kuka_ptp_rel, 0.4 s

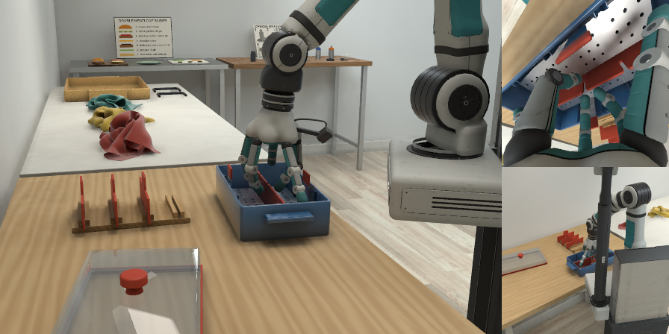R joints -23 -3 139 -4 38 2, 393 129 939, 12 0 -99, 90 42 10, 29, tips 0 -23 146, 109 -36 133, 13 18 146, -13 18 147, -113 -37 129. Torso joints 632. Base. Camera 196 1197 1262, 20 -94 -26, -98 -21 0

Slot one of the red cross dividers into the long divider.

PTP_REL {A1 0.00, A2 -2.34, A3 -1.84, A4 0.38, A5 4.15, A6 -0.48}
GRIP(28.9)
SET_index({index_x 1.2, index_y -0.3, index_z -1.5})
